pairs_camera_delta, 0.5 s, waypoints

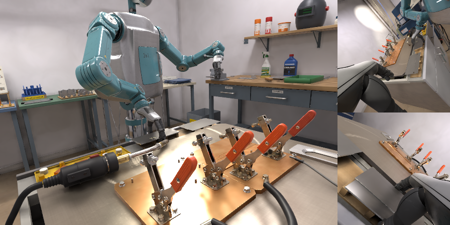R -55 106 910, 13 98 16, 59 5 -81, 77, tips 15 5 125, 21 99 126, 4 94 126. L 293 -219 1264, 3 100 7, 17 -8 98, 96, tips 15 12 123, 21 -106 124, 4 -106 125. Base. Camera 1119, -6 -97 -24

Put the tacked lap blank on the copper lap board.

R: position x=-2 y=-5 z=-1 rotation rx=+0.2 ry=-0.1 rz=+0.4 grip=-15 thumb thumb_x=+1 thumb_y=+22 thumb_z=-1 index index_x=-1 index_y=-20 index_z=+3 middle middle_x=+0 middle_y=-8 middle_z=+0 | L: position x=+0 y=+0 z=+0 | base forward=+0 left=+0 turn_left=+0.0
